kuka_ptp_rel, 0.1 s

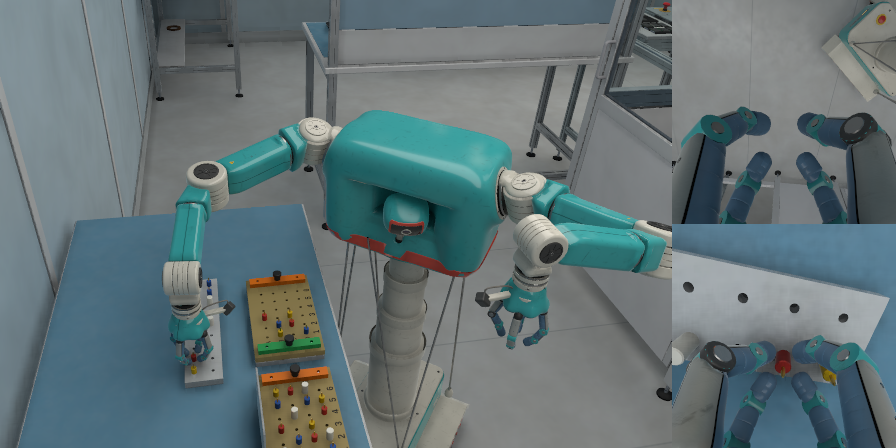R joints 79 43 -76 60 91 -82 27, 594 -270 38, 0 0 -100, 100 9 0, 22, tips 0 -18 123, 17 0 123, 0 17 123, -17 0 123. L joints 78 81 -51 108 -75 105 -42, 418 353 243, 1 0 -100, 0 -100 0, 32, tips 0 22 123, 22 0 123, 0 -23 124, -23 0 123. Torso joints 405. Base. Camera 1323 415 1045, -74 -36 -56, -46 89 4

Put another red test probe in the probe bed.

R: PTP_REL {A1 0.04, A2 0.06, A3 0.02, A4 0.10, A5 0.01, A6 -0.05, A7 0.05}
R: GRIP(21.5)
L: PTP_REL {A1 0.05, A2 0.02, A3 0.03, A4 0.00, A5 0.05, A6 0.05, A7 0.01}
L: GRIP(32.1)
